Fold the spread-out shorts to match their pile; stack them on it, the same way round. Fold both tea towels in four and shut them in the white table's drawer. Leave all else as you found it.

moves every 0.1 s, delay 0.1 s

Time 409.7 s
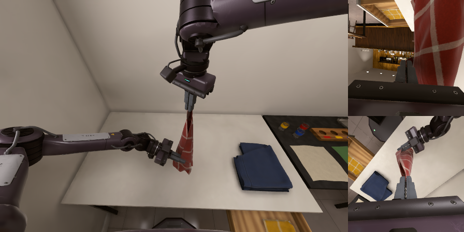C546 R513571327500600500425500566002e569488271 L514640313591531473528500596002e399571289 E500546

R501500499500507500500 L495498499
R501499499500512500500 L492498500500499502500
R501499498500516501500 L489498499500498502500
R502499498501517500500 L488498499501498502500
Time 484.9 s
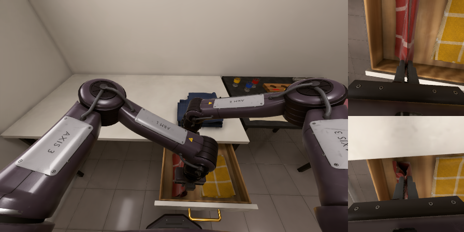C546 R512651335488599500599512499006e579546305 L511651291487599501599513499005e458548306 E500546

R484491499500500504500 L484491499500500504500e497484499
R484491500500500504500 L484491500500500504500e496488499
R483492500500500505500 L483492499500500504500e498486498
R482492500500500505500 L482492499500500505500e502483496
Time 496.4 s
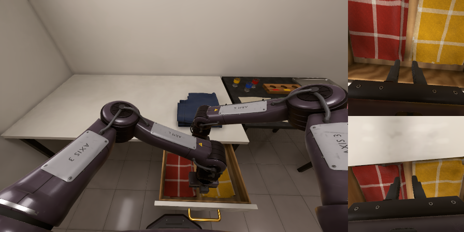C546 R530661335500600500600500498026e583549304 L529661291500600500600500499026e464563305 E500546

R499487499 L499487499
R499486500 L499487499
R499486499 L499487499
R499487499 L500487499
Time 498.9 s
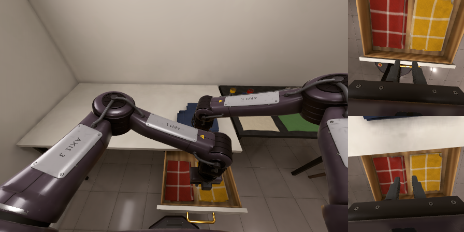C546 R530649335500600500600500498026e585543303 L530649291500600500600500499026e462557305 E500546

R499478498e498479501 L499478499e500478500
R499478499e498479501 L499478499e500478500
R499481499e498481501 L499481498e500480500
R499486499e497485502 L499487498e500484500
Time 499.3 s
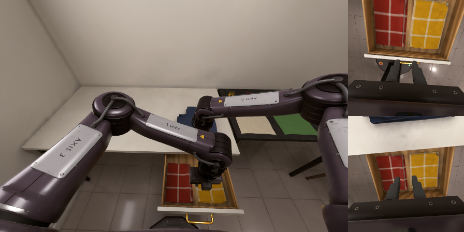C546 R530650335500600500600500498026e585543303 L530650291500600500600500499026e462557305 E500546

R499492499e499491501 L499493499
hold
hold
R499498499
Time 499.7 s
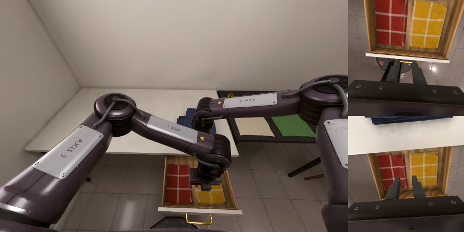C546 R530651335500600500600500498026e584543303 L530651291500600500600500499026e463557305 E500546

L499498499
R499498498500500500508
R503499497500502500500 L494498499500499500500e496496501
R510500494501505500500 L485498499500498500500e490488503
R519502489502508500500 L475498500500496500500e480488505
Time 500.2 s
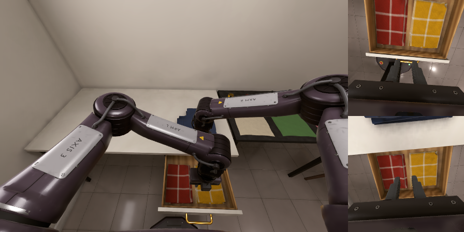C546 R531651335500600500600500497026e585543303 L529651291500600500600500500026e462557305 E500546

R526503484502511501500 L466497500500494500500e470493507
R528503482502513501500 L462495500500493500500
R528505481502514500500 L461496500500492500500
R525506479502514500500e530514480 L462497500500492500500
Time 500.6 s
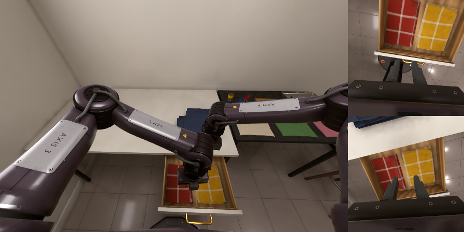C546 R540652330499600503599501484034e597543297 L518650291500600500600500506026e450552307 E500546

R522506479502513501500e528515479 L463497500500493500500
R519507479502513501500e521510482 L465497500500493500500
R514507479502514500500e516508485 L467497500500493500500
R508507478503514500500e512508488 L469497500500493500500
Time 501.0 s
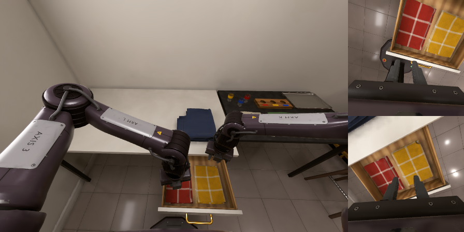C546 R552656321499600506592503462034e609548288 L500649292500600500598499519026e434551307 E500546

R503507478504514501500 L470497500500492501500
R500508477506513503500 L471497500500492501500
R499509476507513504500e516515480 L472497499500492500500
R498510474508514504500e514518479 L472498498500491500500
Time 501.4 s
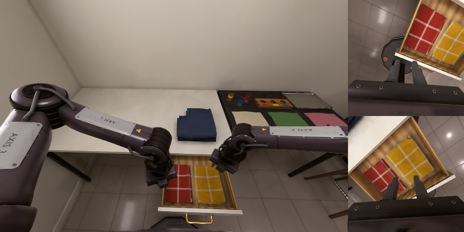C546 R554659311499599513582508444034e615551281 L487647292500600500595500530026e421549304 E500546

R497510473509514504500e513515480 L473498499500491500500
R496511472509513504500e512517478 L474497499500491500500
R496512471509513504500e512519474 L475497499500491500500
R496513472508513504500e512519473 L476498500500492500500
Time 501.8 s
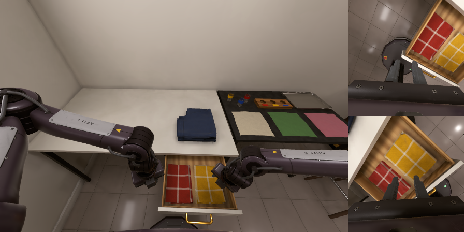C546 R553664300496597526568521430034e622559272 L475647292500600500590500543026e408549298 E500546

R497512473508512504500e510516472 L479498499500492500500
R497511476507511503500e508515475 L482498499500493500500
R497510480506509503500e503513484 L485498499500494501500
R498509483506508503500e499513493 L487499499500494501500
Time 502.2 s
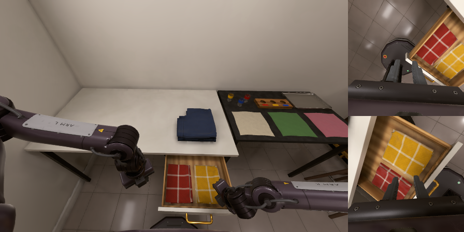C546 R552670289497593537552533421034e626567260 L466646292501600500584499554026e398548292 E500546

R498509485506508503500e494519501 L488500499500495500500
R498510485506509502500e489527507 L488499500500495500500
R498510485507509502500e485534510 L488499500500494500500
R498510484507509503500e481538508 L488499499500494500500
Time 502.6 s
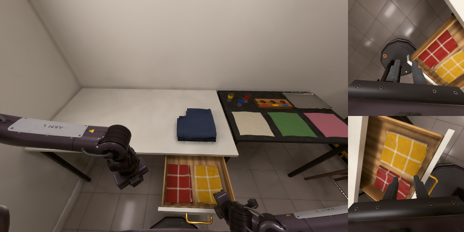C546 R552674282499590544540541418034e624575260 L461646292500600500580500561026e393548288 E500546

R496513483509508504500e478544500 L488499498500495500500
R493516482510507505500e477545488 L487499498500496500500
R491519482511507505500e478543477 L487500499500496500500
R489521482511506505500e480539466 L487500499500496500500
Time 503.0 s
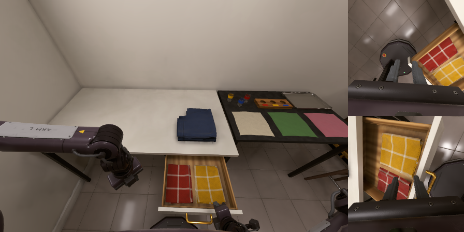C546 R550681274500584554528552419034e616593259 L456645292500600500575500567026e388548282 E500546

R486522482511506505500e483533455 L488500499500496500500
R485523482511506506500e482528450 L489500499500496500500
R485524482510506506500e478524454 L489499499500496500500
R484526483510506505500e472523459 L490499499500496501500
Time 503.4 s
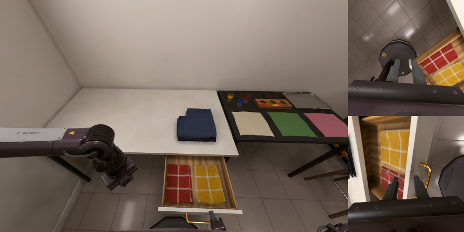C546 R545691267499574568516567427034e608608241 L451646292501600500570500571026e384548277 E500546

R482527484510506505500e466521462 L492500500500496501500
R482527485509506505500e463519466 L493500500500496500500
R485522488507505504500e468513473 L495500500500496500500
R489516491505503503500e475508479 L497499499
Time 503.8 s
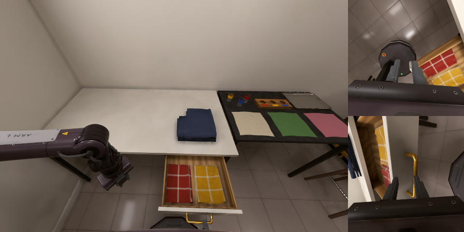C546 R537702260500563578503578437034e593618224 L447646292500600500566500575026e382549274 E500546

R495509494503501502500e487503488 L499499499500499500500
hold
hold
hold
